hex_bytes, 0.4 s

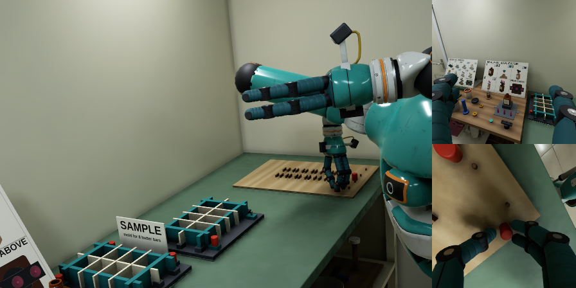R 302 564 1519, -2 98 -18, 36 -16 -92, 21, tips 0 -20 145, 12 18 146, -12 18 146. L 51 134 734, -98 7 21, 21 8 97, 126, tips 0 75 145, 12 -74 147, -12 -74 147. Base. Camera 1394, -3 25 97, 99 11 0

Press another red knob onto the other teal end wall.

7FD7FD808800800800E6A80082E8008007D28018007CA7FF800800800800800800000800800800800800800800800800800800800
